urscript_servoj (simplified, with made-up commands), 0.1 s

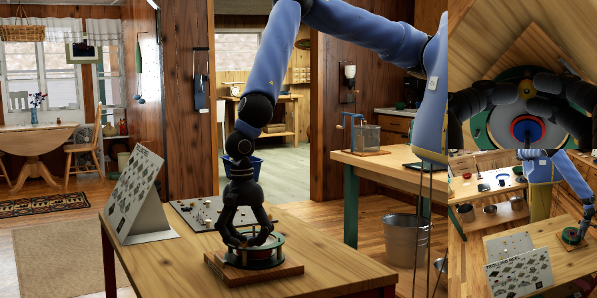R joints 113 -12 -146 83 -29 30 -133, 793 170 933, -4 3 -100, 80 -60 -5, 11, tips 0 -16 159, 15 21 161, -15 15 160. Torso joints 799. Base. Camera 1013 1394 1396, -13 -98 -17, -99 14 -3
servoj([1.9674, -0.2115, -2.5454, 1.4466, -0.4974, 0.5217, -2.3138])
rq_move(236)
set_thumb([0.000, -0.016, 0.159])
set_index([0.015, 0.021, 0.161])
set_middle([-0.015, 0.015, 0.160])
set_torso([0.799])
set_base([0.000, 0.000, 0.0000])

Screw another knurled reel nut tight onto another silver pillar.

servoj([1.9509, -0.1987, -2.5179, 1.4336, -0.5405, 0.5201, -2.4206])
rq_move(239)
set_thumb([0.000, -0.015, 0.157])
set_index([0.015, 0.017, 0.159])
set_middle([-0.015, 0.015, 0.159])
set_base([0.000, 0.000, 0.0002])
